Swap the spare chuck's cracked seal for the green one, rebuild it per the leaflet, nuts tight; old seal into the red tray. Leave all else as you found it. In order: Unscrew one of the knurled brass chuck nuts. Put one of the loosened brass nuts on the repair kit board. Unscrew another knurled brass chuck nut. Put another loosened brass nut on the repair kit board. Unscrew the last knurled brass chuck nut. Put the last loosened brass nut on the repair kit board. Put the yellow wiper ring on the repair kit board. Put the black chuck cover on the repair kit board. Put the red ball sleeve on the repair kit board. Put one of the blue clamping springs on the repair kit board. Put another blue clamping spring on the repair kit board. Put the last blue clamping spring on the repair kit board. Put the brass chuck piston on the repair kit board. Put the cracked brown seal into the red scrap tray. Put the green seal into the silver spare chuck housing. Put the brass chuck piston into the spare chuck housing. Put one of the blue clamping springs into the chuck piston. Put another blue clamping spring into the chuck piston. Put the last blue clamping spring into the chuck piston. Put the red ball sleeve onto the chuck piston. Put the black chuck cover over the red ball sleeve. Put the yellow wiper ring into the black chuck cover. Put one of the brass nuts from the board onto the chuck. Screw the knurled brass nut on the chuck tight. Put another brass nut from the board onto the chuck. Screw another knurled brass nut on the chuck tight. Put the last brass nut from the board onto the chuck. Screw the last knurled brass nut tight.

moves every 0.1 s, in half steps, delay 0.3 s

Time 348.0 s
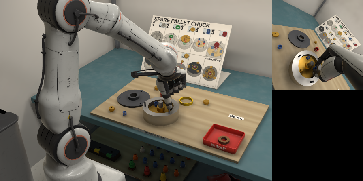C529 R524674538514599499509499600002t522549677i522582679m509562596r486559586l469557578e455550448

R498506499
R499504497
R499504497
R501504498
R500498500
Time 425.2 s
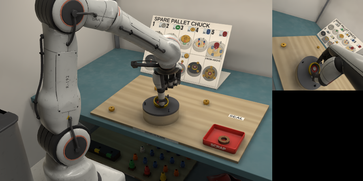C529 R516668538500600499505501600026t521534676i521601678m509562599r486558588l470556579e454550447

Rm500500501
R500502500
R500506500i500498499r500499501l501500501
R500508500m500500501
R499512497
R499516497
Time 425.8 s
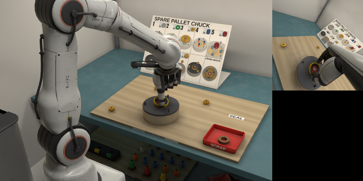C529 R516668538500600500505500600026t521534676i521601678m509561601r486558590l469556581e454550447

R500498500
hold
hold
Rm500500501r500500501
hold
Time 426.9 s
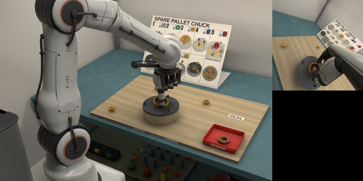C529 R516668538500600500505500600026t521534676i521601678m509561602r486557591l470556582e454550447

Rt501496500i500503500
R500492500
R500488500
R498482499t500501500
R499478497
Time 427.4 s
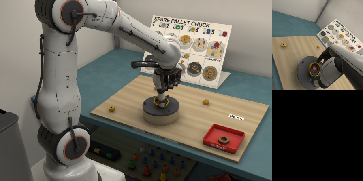C529 R516668538500600500505500600042t521522676i521610678m508562605r486557594l469555585e454550446

R501476498500506500500
R500480500500514500500
R498488499500522500500
R499496497500526500500
R499498497500532500500
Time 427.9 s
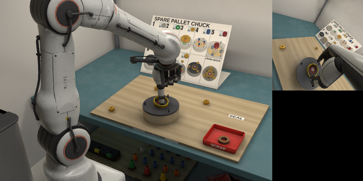C529 R517663538500600500508500600042t522523676i521610678m508562605r486557594l469555585e452550445

R499500497500538500500
R496498498499540497500
R496498498499536497500
R498498499501530498500
R498498499501528498500
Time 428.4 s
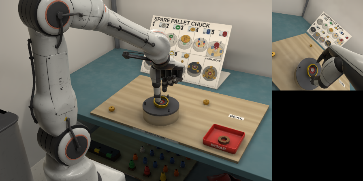C529 R516662537499600500537500593042t522523676i521610678m508562605r486557594l469555585e446549440

R498498499498528499500
R498498499498526499500
R501500498498528499500
R499500497500530500500
R498498499500530500500
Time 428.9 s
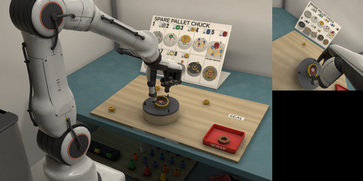C529 R516662537499600500562500578042t522523676i521610678m508562605r486557594l469555585e443549437

R498498499498530499500
R500498500498534499500
R498498499498544499500
R499498497498554499500
R499500497498558499500
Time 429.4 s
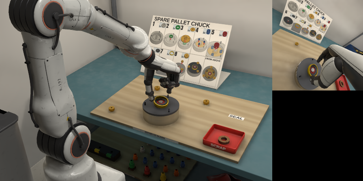C529 R516662537499600501582500558042t522523676i521610678m508562605r486557594l469555585e443549437

R500500500498558499500
R498500499498546499500
R498500499498528499500
R498500499497514501500
hold
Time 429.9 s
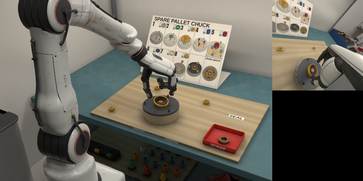C529 R516661537500600501599500511042t522523676i521610678m508562605r486557594l469555585e446549443

hold
hold
R501500494506498501500
R502502492513494501500
R502502488522492501500
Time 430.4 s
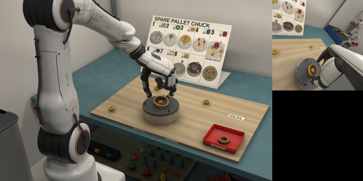C529 R515662537500600500600500502042t522523676i521610678m508562605r486557594l469555585e447549447

R501502487527490501500
R501502487530488503500
R500504488530488503500
R501510489524490502500
R502514492518494501500
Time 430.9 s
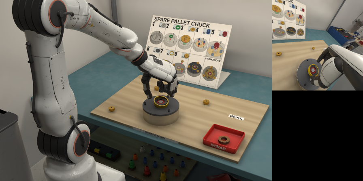C529 R516662536498599517600500509042t522523676i521610678m508562605r486557594l469555585e444549439

R500518496
R499518497
R498518499500500500500
R500516500
R501512498
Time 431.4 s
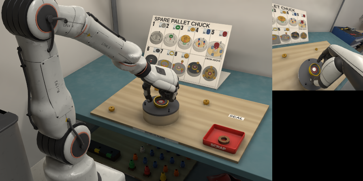C529 R516666535495595532599500516042t522523676i521610678m508562605r486557594l469555585e440549433

R501506498
R501502498
hold
hold
Rt500503500i500498500
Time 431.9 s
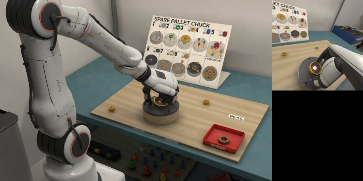C529 R516669535495594532599500516042t522523676i521610678m508562605r486557594l469555585e442549435

Rt500506500i500495500
hold
Rt500505500i500495500
Rt499500500i500499500
Rt500503500i500496500m500500498r500500498l501500498
Rt500506499i500494499m501500495r500500496l501501496
Rt501506499r500500496
Rt501507499i501493499m500500495r500500496l501501496
Rm500500496r500500496l501501496
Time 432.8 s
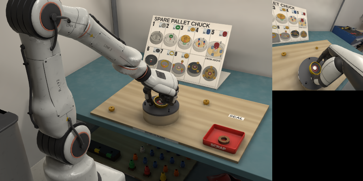C529 R516669535495594532599500516035t521528676i522606678m508562605r486557594l470555585e442549435

Rm500500496r500500496
Rm500500496r500501496l500501497
R500498500498500499500i500493499m500500496r500501496l500501497
R500496500496500500500m500500496r500501496l500501497
R499492502489500499500m500501496r499501497l500501497
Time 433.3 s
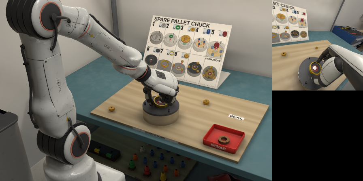C529 R516669535495595532599500516033t522529676i522605678m509562597r486557587l470557578e442549435

R499492502483500498500
R498492504479500497500r499502498
R499494506477500496500
R498496508474500497500
R499496506476500498500
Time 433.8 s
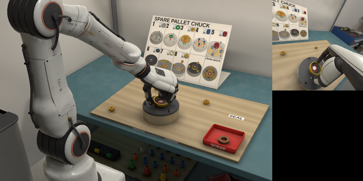C529 R516668535496597525599500515034t522529676i521605678m509563591r486558582l469559574e442549436

R499496506480498498500
R498498504485498498500
R499500502492500498500
hold
R499498497500500500500
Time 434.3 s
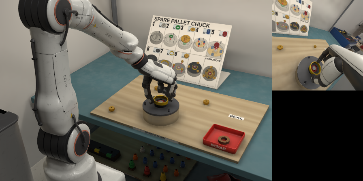C529 R515667536499600504599500516034t522529676i521605678m509563590r486560581l469559573e446549443

R499498497
hold
hold
R500500500497500496500t499506499r500501500
R499500502495500493500
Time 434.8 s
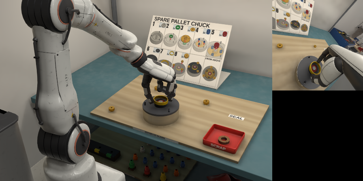C529 R515667536500600500599500516033t522529676i521605678m509563590r486560581l469559573e447549445

R496500503496500491500
R497500501496500491500
hold
hold
hold
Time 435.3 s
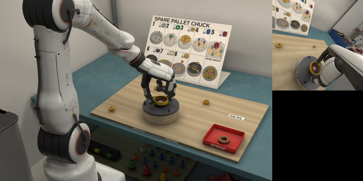C529 R515667536504600498599496515034t521529676i521605678m509563590r486560581l469559573e447549447

hold
hold
R498500499
R498502499
R500504500
R500504500
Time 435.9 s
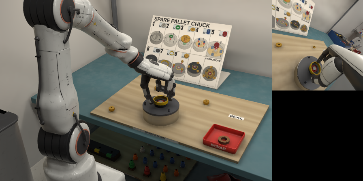C529 R515668537507600497599494516034t521529676i521605678m509563590r486560581l469559573e447550447

R501504498
R499506497
R499506497
R499506497
hold
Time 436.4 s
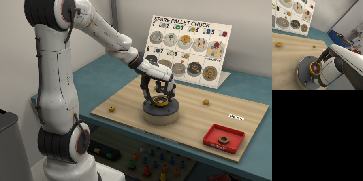C529 R515669537507600497599494516034t521529676i521605678m509563590r486560581l469559573e447550448

R501498498
hold
hold
hold
hold
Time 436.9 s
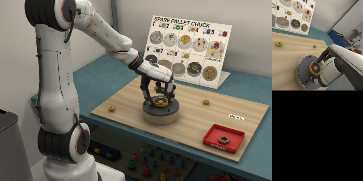C529 R515670537507600497599494516034t521529676i521605678m509563590r486560581l469559573e448550449

hold
Rt501505500i501495500
Rt500502500i500498500
Rt500499500i500501500
hold
Rt500498500i500502500
Rt500498500i500502500
Rt500496500i500503500
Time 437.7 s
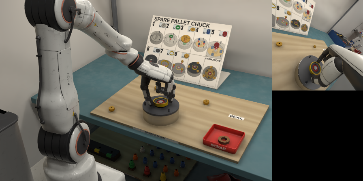C529 R515670537507600497599494516035t521528676i521606678m509563590r486560581l469559573e448550449

Ri500502500
Rt500497500
Rt500498500
hold
Rr501500500l499500500
hold
R499498497
R499496497
R501494498m500499504r499499502l501500502
R500492500m500499508l502496504
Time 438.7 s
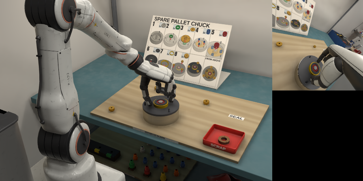C529 R515670537507600497599494516042t521523676i521610678m509563590r487560581l468559573e448550449

Rm500500509r499498509l501498504
Rm500500509l502497505
Rm500500507r500499504l501498504
Rr500500503l501498504
R501498498t500503500i500498500m500500503r500499504l500501505
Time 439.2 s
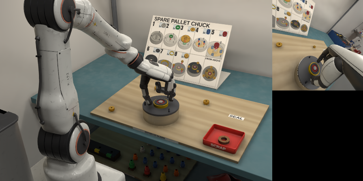C529 R515668537507600497599494516041t521523676i521610678m509562598r486559585l469556577e447550448

R502488496499500506500t500509500i500492500
R501478498499500511500t500513500i500488500
R486472504500498509500t500502500i500498500
R467472509500494504500t501506499i501494499m500500498r500500498l500500498
R452478512502492501500t500502500i500496500m499500500r500500501l501500500
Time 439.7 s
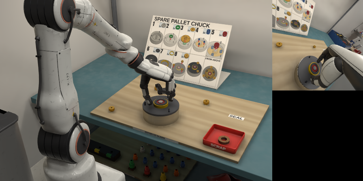C529 R515668536505600496599496516037t521526676i521607678m509562606r486557593l470555584e447550447

R447490514502494501500i500496500r500500501
R442498514500494500500t500498500i500501500m500500501
R437500515499492502500t501505499i501494499m500500499r500501498l500500499
R425500520501488503500t500501500i499499500m500500501r500501500l500499500
R411500524503486504500t500502500i499498500m500500499l500500499
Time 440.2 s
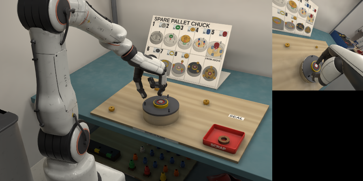C529 R505662539502600497598499520024t521535676i522598678m508562605r486557594l470556584e445549443

R401500525504486502500t500507499i500494499m500500497r500500497l500501498
R401504525503486504500t500499500i500499500m500500501r500499500l501500500
R407520524503488504500t500504499i500495499m500500499r500500499l501500499
R414540523503488504500t500496501i499504501m500500503r500500502l500500502
R441558515502490505500l500500501
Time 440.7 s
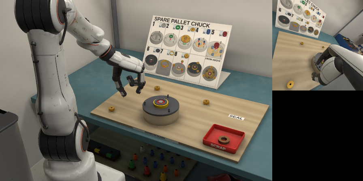C529 R483662545502600498595498530019t521538676i522595678m509562604r486558593l470556583e443549441

R468568508
R487556502
R498536499
R502516496
R502506496
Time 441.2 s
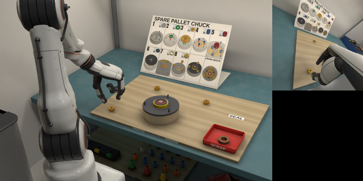C529 R464674550501600500592499539021t521537676i521597678m509561606r486557594l470555584e442550449

hold
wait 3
R503498499
hold
hold
hold
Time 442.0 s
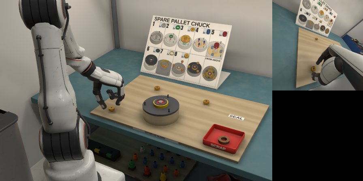C529 R464679550500600500592500539021t521537676i521597678m509561606r486557594l470555584e442550452

R503500499
R503504499
R502508501
R500510500
R501510498
R501510498
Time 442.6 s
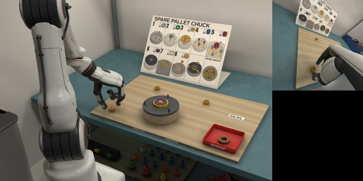C529 R464679551500600500592500539021t521537676i521597678m509561606r486557594l470555584e442550453

R501508498
R501508498
R501508498
R501508498
R501506498
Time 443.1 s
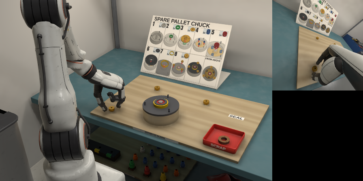C529 R464682551500600500592500539021t521537676i521597678m509561606r486557594l470555584e442551455

R501498498
hold
hold
hold
hold
hold
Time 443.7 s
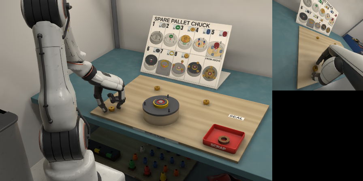C529 R464684551500600500592500539021t521537676i521597678m509561606r486557594l470555584e442551456

Ri500499500
Rt500506500i500493500
Rt500511500i501489500
Rt500504500i500496499m500501499r500500499
Rt501507499i501492498m500500496r500500496l501501497
Rt501508498i501491498m500499495l501501496
Rm500500495r500500496
Rt500508498m500500495r500500496l501501496
Rm500500495r500500496
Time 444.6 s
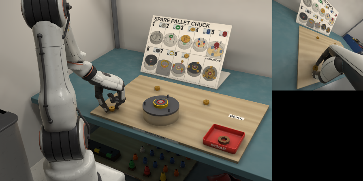C529 R464684551500600500592500539010t522544676i522589677m509562604r486557592l470556584e442551456

Rm500500496r500501496l500501497
Ri501493498m500500496r500501496l500501497
Rm500500496r499501496l500501497
Rm500500496r499501496l500501497
Rm500501496l500501497
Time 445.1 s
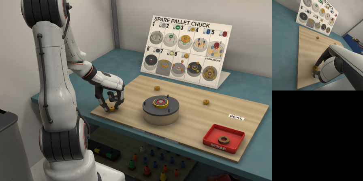C529 R464683551500600500592500539007t521546676i522587678m509562596r486558586l470557578e442551456

hold
Rt501508498m500502498r500502498
hold
hold
hold
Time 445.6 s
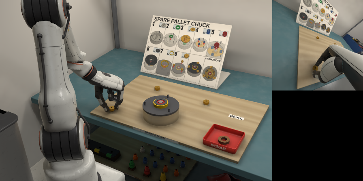C529 R464683551500600500592500539008t521546676i522586678m509563590r486559580l469559573e442551456

R501488498
R501474498
R501454498
R506436497500498500500
R522422489500496500500
R544420483498492499500
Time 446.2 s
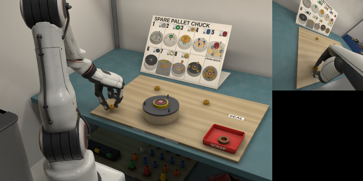C529 R464680551500600500592500539008t521546676i522587678m510564589r486560580l469559572e442551454

R567444473498488499500
R585472467500484500500
R585490467500484500500
R575496471501486498500
R565500474501488498500
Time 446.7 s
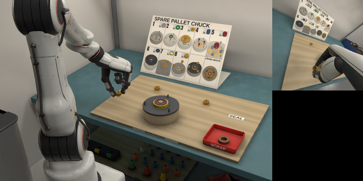C529 R475663547500600500589500546008t521546676i522587678m510564589r486560580l469559572e443549438

R558502477501490498500
R553506479501492498500
R550508480501492498500
R536512485501494498500
R519516490
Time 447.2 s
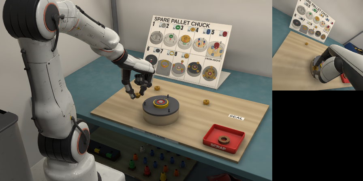C529 R494662540499600500582501557008t521546676i522587678m510564589r486560580l469559572e441549431

R506512497
R501504498499500497500
hold
hold
Rt502507499r500501499
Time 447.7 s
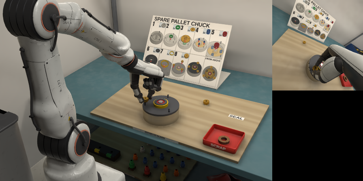C529 R501666538500600500580500560008t521546676i522587678m510564589r486560580l469559572e441549432

R498502499
R498504499
R498506499
R498506499
R500506500
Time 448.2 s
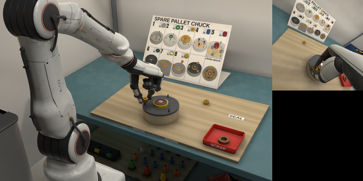C529 R500666538501600500580500560009t522545677i522586678m510564589r486561579l469559572e441549432

R501506498
R501506498
R501508498
R500510500
R499508497
